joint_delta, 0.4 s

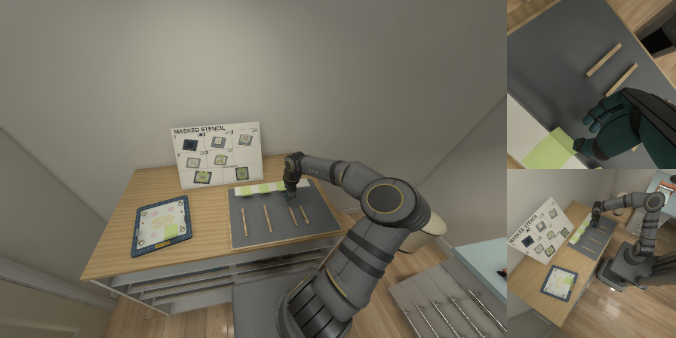R joints 65 41 68 106 135 -59 19, 493 -92 63, 67 1 -74, -74 0 -67, 20, tips 13 23 105, 18 56 105, 3 55 105. Torso joints 581. Base. Camera 22 144 660, 73 -13 -68, -17 -99 0

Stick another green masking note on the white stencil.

R472519478481485503507494t500506499i500498500m501498500 B500500500
